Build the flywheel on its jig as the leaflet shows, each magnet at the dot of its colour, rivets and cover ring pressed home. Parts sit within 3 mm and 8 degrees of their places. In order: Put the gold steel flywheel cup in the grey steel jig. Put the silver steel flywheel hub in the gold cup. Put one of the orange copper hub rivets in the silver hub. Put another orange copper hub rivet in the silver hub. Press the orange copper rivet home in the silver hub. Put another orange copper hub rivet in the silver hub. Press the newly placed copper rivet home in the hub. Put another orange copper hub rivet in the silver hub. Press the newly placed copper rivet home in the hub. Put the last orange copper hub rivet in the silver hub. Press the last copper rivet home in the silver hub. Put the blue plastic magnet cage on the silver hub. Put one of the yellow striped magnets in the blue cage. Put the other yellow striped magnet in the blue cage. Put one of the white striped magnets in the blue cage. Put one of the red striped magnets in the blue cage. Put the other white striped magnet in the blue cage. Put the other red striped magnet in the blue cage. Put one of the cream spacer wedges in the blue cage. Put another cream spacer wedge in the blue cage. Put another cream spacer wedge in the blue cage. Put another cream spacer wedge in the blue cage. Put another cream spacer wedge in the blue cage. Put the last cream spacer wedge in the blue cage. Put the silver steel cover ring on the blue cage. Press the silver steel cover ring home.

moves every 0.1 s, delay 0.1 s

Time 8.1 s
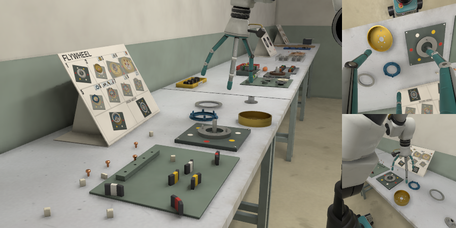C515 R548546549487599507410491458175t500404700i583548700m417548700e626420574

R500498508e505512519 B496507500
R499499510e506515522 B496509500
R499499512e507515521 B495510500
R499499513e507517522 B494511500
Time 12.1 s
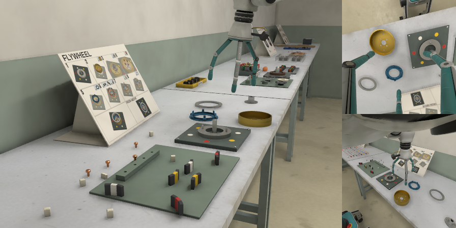C515 R553550550489599505409492460158t500415700i574542700m426542700e648459567

R526516504498503496500t500502500i498499500m502499500e520540513
R526516504498503496500t500503499i498499499m502499499e520540511
R527516504498503496500t500506501i495497501m505497501
R525517505498502496500t500517502i480488503m520488503e520539507
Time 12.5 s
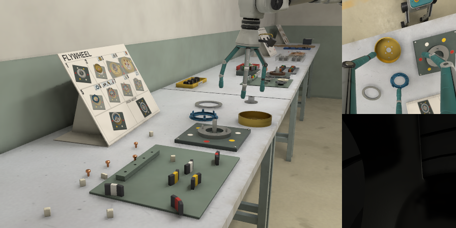C515 R561555552493600503407495463150t500418700i571541700m429541700e654472572

R525516505498502496500t500498499i501501499m499501499
R526517504498503496500e520537504
R524516504499503496500t500489498m488507497
R517511502i504502499
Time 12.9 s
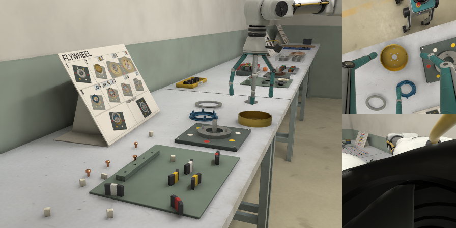C515 R571562554498600500406498466147t500420699i569540700m431540700e661484573

hold
R503500499
hold
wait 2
R501505500e502510501
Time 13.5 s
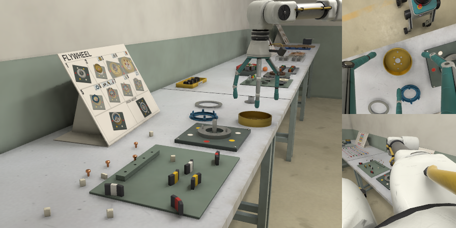C515 R574565555500600500405500467150t500418699i570541699m430540699e664488574

R501511501
R501517502
R501518502e503515501
R501518501
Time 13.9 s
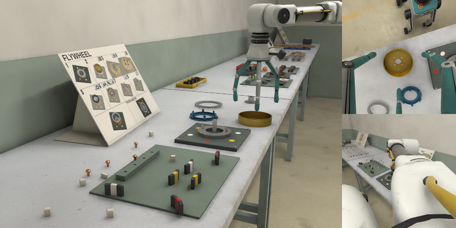C515 R574567555500600500405500467150t500418699i570541699m430540699e664491574

R501518501
R501516501
R501515499e503510500
R501514499
